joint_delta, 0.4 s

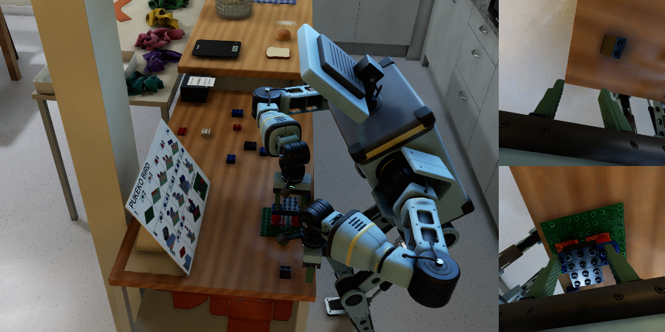R joints 125 -5 -86 97 93 -94 25, 370 112 89, 0 -1 -100, 98 -22 0, 65. L joints 144 82 -109 135 93 -90 39, 361 354 72, 0 0 -100, -23 -97 0, 52. Torso joints 331. Base. Camera 656 1233 1164, -11 -77 -62, -99 13 1

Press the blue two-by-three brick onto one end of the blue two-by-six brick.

R512507516504514486494500 L511495515501521484507500 B500500500
